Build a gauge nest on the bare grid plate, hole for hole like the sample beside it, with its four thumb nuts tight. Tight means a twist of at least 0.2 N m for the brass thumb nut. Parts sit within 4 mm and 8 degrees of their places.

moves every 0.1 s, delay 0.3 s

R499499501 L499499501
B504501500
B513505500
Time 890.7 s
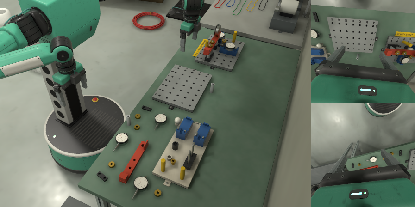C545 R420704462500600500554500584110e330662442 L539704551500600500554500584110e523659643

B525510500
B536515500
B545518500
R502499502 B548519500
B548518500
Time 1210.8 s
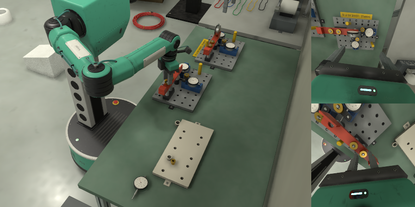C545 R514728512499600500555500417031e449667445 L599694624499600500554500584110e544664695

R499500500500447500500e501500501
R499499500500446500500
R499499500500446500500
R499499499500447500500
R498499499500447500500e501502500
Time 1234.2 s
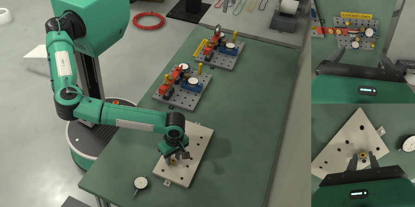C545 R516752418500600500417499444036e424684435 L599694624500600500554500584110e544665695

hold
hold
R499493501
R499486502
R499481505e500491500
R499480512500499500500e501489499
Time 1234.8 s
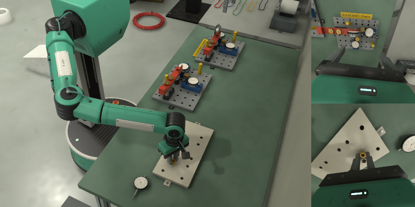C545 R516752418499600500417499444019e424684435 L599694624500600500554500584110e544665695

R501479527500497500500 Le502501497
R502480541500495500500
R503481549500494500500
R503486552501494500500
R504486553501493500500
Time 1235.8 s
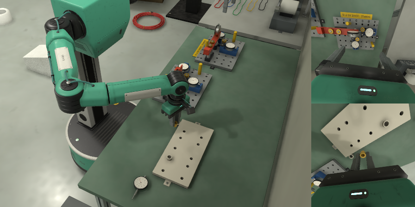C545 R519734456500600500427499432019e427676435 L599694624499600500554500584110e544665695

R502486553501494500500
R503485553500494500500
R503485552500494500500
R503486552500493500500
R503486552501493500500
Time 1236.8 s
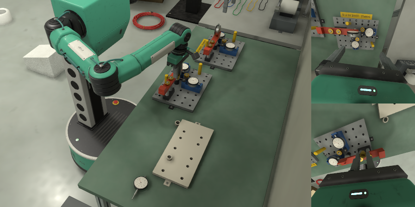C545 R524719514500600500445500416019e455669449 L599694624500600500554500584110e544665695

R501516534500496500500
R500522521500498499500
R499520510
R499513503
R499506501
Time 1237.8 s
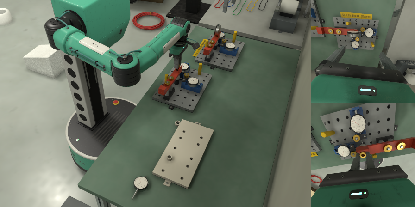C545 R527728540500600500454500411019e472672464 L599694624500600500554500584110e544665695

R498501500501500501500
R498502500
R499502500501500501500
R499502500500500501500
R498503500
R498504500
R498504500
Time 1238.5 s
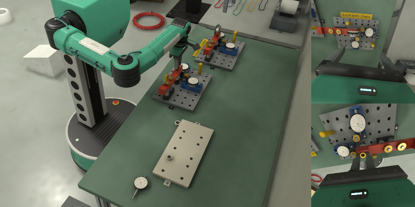C545 R527729540499600501455500411019e472673464 L599694624500600500554500584110e544665695

R498504500
R498504500
R497504500
R497503500
R498501500
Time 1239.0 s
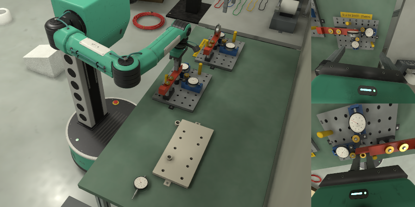C545 R527731540498600501454500411019e472674465 L599694624500600500554500584110e544665695

hold
hold
R499500500500500500510
hold
hold
hold
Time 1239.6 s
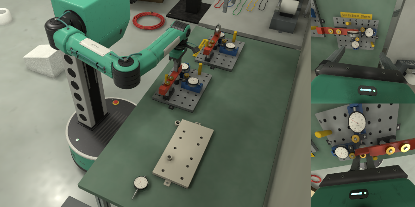C545 R526733540498600500455500411019e472675464 L599694624500600500554500584110e544665695

hold
hold
R498491499
R498482497500501500500
R495475489499504501500
R492472478497507502540
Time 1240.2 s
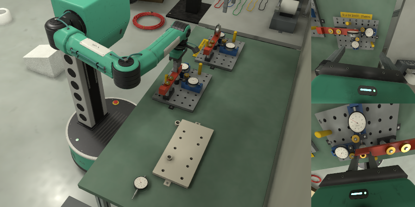C545 R526732540498600500455499411029e472675465 L599694624500600500554500584110e544665695

R489477463494511502540
R486487453493514502539
R484496448492515502500
R483501446491516502500
R484503446491516502500
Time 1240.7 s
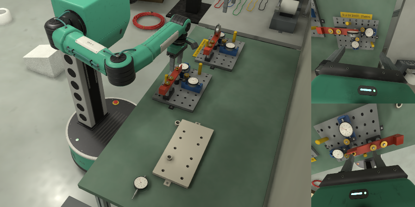C545 R523720528495600495443493418069e467668460 L599694624500600500554500584110e544665695

R484504447491516501500
R484504448490516500500
R484505447490515500500e475493485
R484504447490515500500e476483488
R485504448490515499500e476484489
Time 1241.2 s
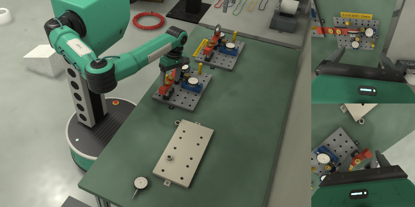C545 R514722498489598481422480441076e452665448 L599694624499600500554500584110e544665695

R484504448490515498500
R484504447490515498500
R484504447489515498500
R484504447489515498500
R484504447489514497500
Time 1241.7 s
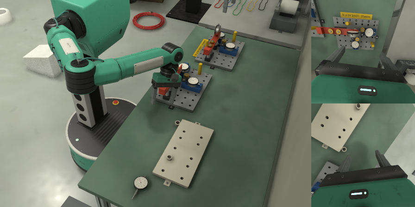C545 R505725469483593467408473471076e437659440 L599694624499600500554500584110e544665695

R484504447489514496500e482500494
R484504448488514496500
R485503448488513496500
R485504448488513495500
R485505448488513495500
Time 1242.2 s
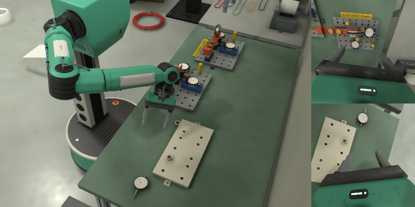C545 R497727440476586454403475503076e424660435 L599694624500600500554500584110e544665695

R485508448488512494500
R485512450488511494500e491508497
R486519454489510495500e495510498
R488524460490509495500e499512499
R491527472493506496500e501518499
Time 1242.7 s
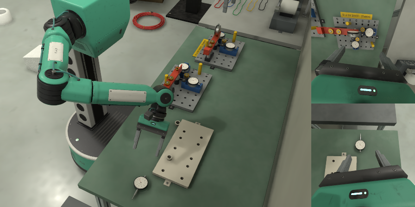C545 R489731411471577443406488531076e415663433 L599694624500600500554500584110e544665695

R495525484496504497500
R497521493
R500514499
R500506501499500500500
hold
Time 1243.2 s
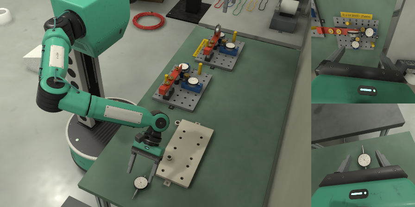C545 R483744394468571437411499545076e414671432 L599694624500600500554500584110e544664695

R499499500
hold
R499501500
R499506501
R499512501500499500500
R499517501
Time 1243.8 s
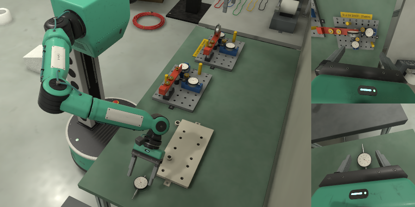C545 R484747394468570436410499545076e415672432 L599694624500600500554500584110e544664695

R499519501
R500515500
R500510500
R499504501
hold
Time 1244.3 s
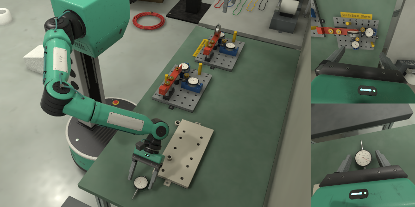C545 R484755395468570436410499544076e416676432 L599694624500600500554500584110e544664695

hold
R499499500501500500468
hold
hold
hold
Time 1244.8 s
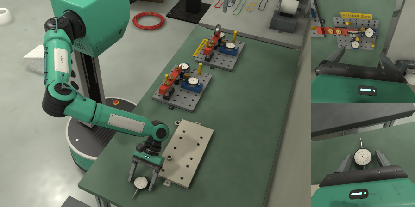C545 R484757395468570436410499544076e417677432 L599694624500600500554500584110e544664695

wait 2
R499491501
R499483502500499500500
R501476506502496502500
R502475511503492504500
R503479516505488506500
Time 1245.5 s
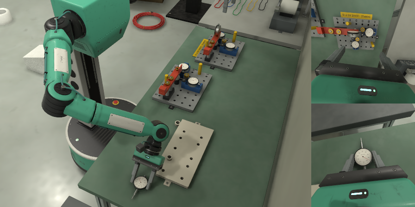C545 R484756395468570437410499544055e416677432 L599694624500600500554500584110e544664695

R505485520507485508500
R507488524508482510500e502488501
R507489529508479511500e502488501
R508488531508477511500e502490501
R508488532509476512500e505489502
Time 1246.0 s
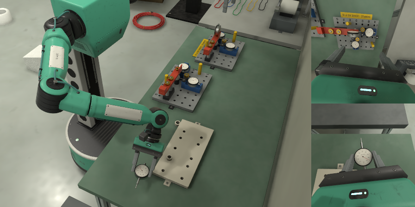C545 R486745401473573437404488526055e413671432 L599694624500600500554500584110e544664695

R508489532508475512500
R508488532507475512500
R508488532507475512500
R508489532506474511500
R508489532505474511500
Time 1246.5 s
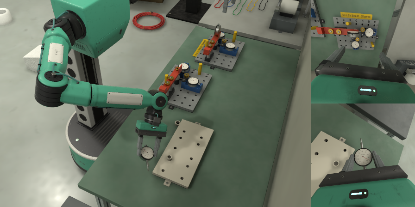C545 R491739418484578440408465480055e414665432 L599694624500600500554500584110e544665695

R508488532504474511500e508487503
R508488532503473510500
R508488532503473510500
R508489533502474510500
R508488532501474510500
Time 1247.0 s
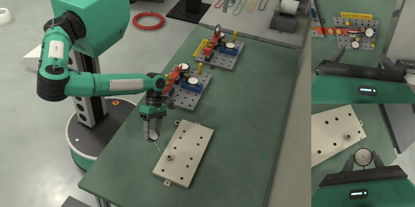C545 R496733436495582443439452436055e417659433 L599694624500600500554500584110e544665695

R508488532501473510500e512488506
R508488532500473510500e512486506
R507488532499473509500e513488507
R508488532499473509500e513488507
R508488532498473509500e515488508
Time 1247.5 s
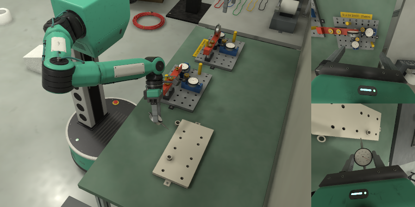C545 R502727454508584447489448415055e422653436 L599694624500600500554500584110e544665695

R508488532497472508500e515488509
R508488532496472508500
R507488532495473508500
R508488532495473507500
R508488532494473507500
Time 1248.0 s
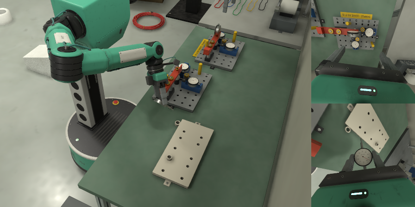C545 R507721472520585451542448426055e429646440 L599694624500600500554500584110e544664695

R507488532493473507500e517485515
R508487532492473506500e517484516
R508487532492473506500e517486517
R507487532491474506500
R507487532490474506500
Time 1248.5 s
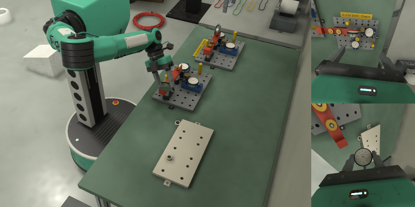C545 R512715490532584455579451464055e438638447 L599694624500600500554500584110e544665695

R508488531490474506500
R508488531489474505500
R507487532488474505500
R507487532488475504500e514483523
R507487532487475504500
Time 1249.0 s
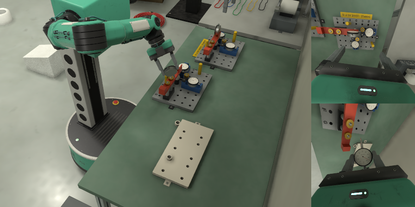C545 R518709507543581460590460517055e447630456 L599694624500600500554500584110e544665695

R507488531486476504500
R507489529487478503500
R506492525488480503500
R505497522489482502500
R504505520490485501500
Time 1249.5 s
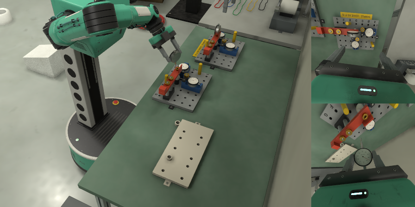C545 R523702525555576464573479565055e455622469 L599694624500600500554500584110e544665695

R503513517492488501500
R502520512494492501500
R500524507496495501500
R499520503498497500500
R498514501e508507504
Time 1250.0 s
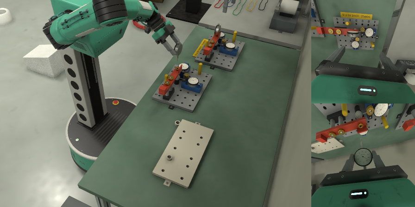C545 R526704537562571468548497587055e462619479 L599694624500600500554500584110e544665695

Re503503502
R498500500
hold
hold
R499500499
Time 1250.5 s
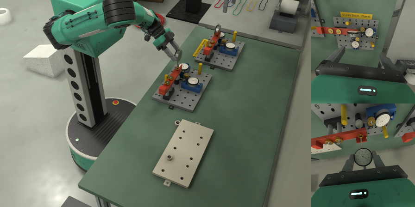C545 R527713540563571468544501590055e468624482 L599694624500600500554500584110e544665695

R499502499
R499504499
R499504500
R498504500
R498504500
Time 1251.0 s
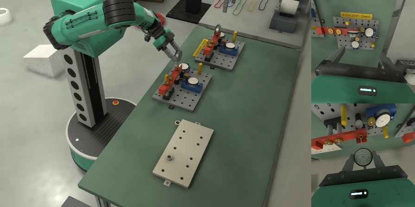C545 R527714539563571468544501590055e468624482 L599694624500600500554500584110e544665695

R498504500
R499504500
R499504499
R498504499
R498504500
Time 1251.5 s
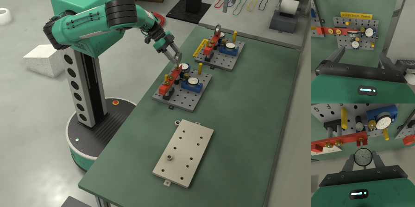C545 R527717539563571468544501590055e470626483 L599694624500600500554500584110e544665695

R498504500
R498504500
R498504500
R498504500
R499504499
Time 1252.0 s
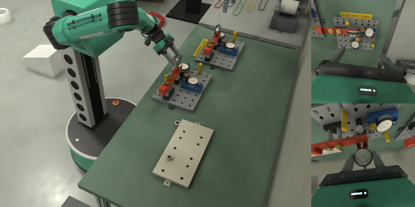C545 R527720539563571468544501590055e471628483 L599694624500600500554500584110e544665695

R499504500
R498504500
R498504500
R498504500
R499504500
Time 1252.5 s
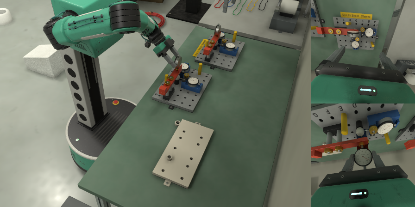C545 R527723539563571468544501590055e473630483 L599694624500600500554500584110e544665695

R499503499
R498502499
hold
hold
hold
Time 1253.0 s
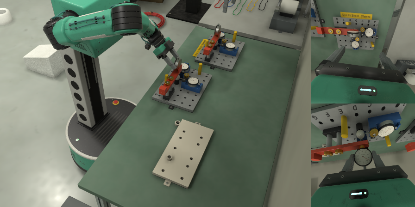C545 R527726539563571468544501590055e474632483 L599694624500600500554500584110e544665695

R499500500500500500511
hold
hold
hold
hold
hold
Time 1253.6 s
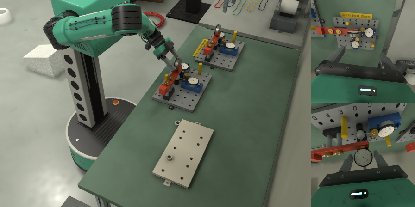C545 R527726539564570468544501590066e474632484 L599694624500600500554500584110e544665695

R496492501
R493485502
R490478503
R489473504e489481500
R491471504e487479500
R493469503e486481498
R495465501e483481496
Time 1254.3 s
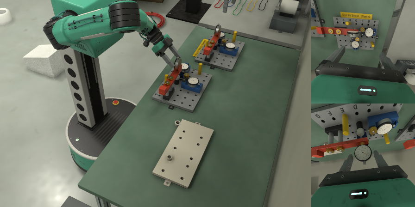C545 R525720540564570468544501590066e472628483 L599694624499600500554500584110e544665695

R496462500e481480495
R498464500e482483495
R499470500e486487496
R499479500e490492497
R499487500e494495498
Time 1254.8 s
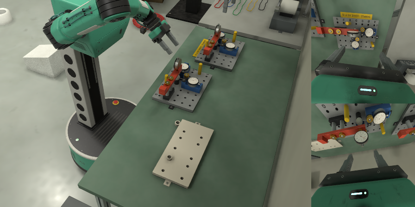C545 R522702542563571468544501590066e462617482 L599694624499600500554500584110e544665695

R499493500500500500500
hold
R498499499
hold
hold
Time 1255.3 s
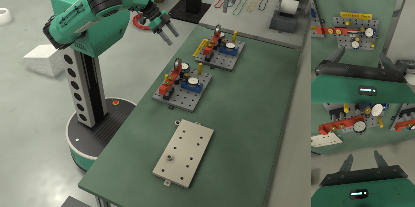C545 R522692542563571468544501590066e457612481 L599694624499600500554500584110e544665695

hold
hold
hold
hold
hold
